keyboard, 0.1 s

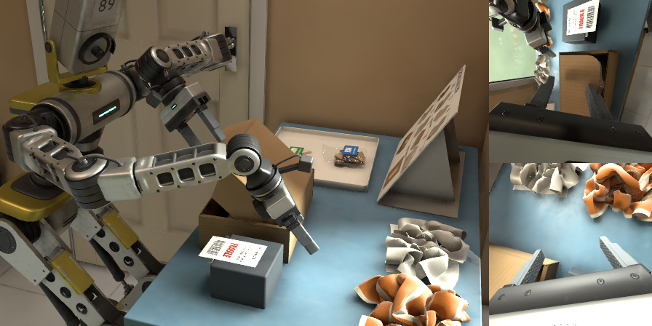R 122 608 996, 57 82 9, 17 0 -99, 100. L -66 496 1162, 59 71 -38, -60 70 38, 56. Base. Camera 717, 0 42 91, 100 -1 0

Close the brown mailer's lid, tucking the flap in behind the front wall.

R> d2 f7 w4 q1 L> f5 s1
